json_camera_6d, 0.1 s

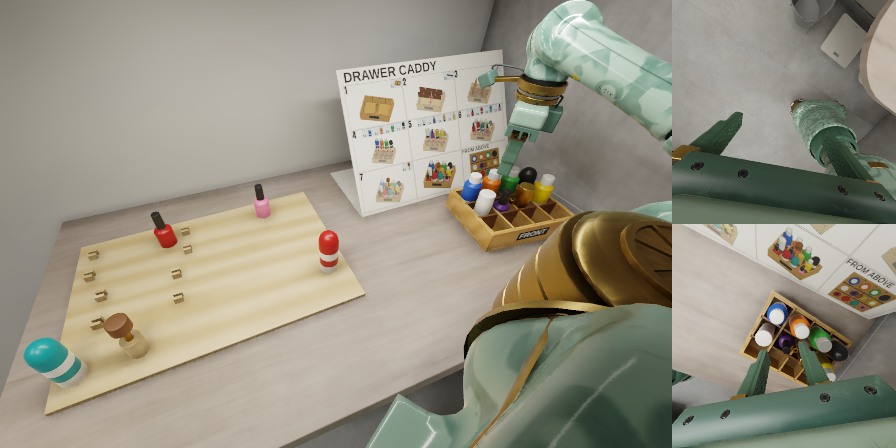R 324 -117 598, -1 73 68, 50 -59 64, 41. L -398 330 64, -1 75 67, 75 -43 50, 110. Base. Head -52 42. Camera 1284, 0 -74 -67
{"right": {"position": [0.324, -0.117, 0.598], "rotation": [-0.866, -0.351, 0.356, 0.499, -0.587, 0.637], "gripper": 0.041}, "left": {"position": [-0.398, 0.330, 0.064], "rotation": [-0.659, -0.504, 0.558, 0.752, -0.434, 0.496], "gripper": 0.110}, "base": [0.000, 0.000, 0.000], "head": [-0.899, 0.733]}

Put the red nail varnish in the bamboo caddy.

{"right": {"position": [0.269, -0.112, 0.593], "rotation": [-0.865, -0.370, 0.338, 0.500, -0.583, 0.641], "gripper": 0.041}, "left": {"position": [-0.398, 0.330, 0.064], "rotation": [-0.659, -0.504, 0.558, 0.752, -0.435, 0.495], "gripper": 0.110}, "base": [0.000, 0.000, 0.000], "head": [-0.899, 0.733]}
